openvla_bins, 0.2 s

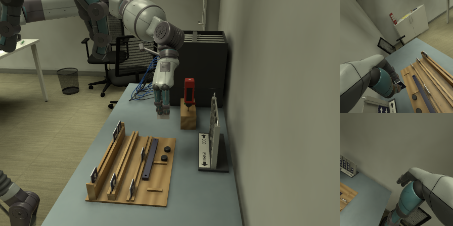R -170 -104 395, 0 88 47, 100 4 -7, 119, tips 21 -14 152, 30 130 154, 6 130 155. L -25 -15 927, 2 89 46, 4 -46 89, 0, tips 21 -47 153, 30 -66 154, 6 -68 154. Base. Camera 1433, 0 -88 -47

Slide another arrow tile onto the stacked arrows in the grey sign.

128 128 128 128 128 128 255 128 128 128 128 128 128 128 128 128 142 122 124 127 103 115 1 128 128 128 128 128 128 128 128 128 128 128 128
